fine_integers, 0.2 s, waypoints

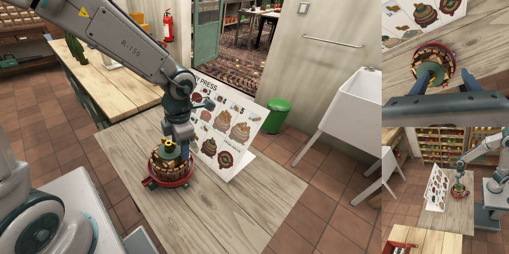R 427 7 181, 0 0 -100, -30 -96 0, 70. Base. Camera 222 -280 582, 49 56 -67, 76 -66 0
42663,699,18076,-31023,4698,59,7046,0,0,0

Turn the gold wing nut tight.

41041,-419,18068,-31257,3623,56,7011,1,1,-6
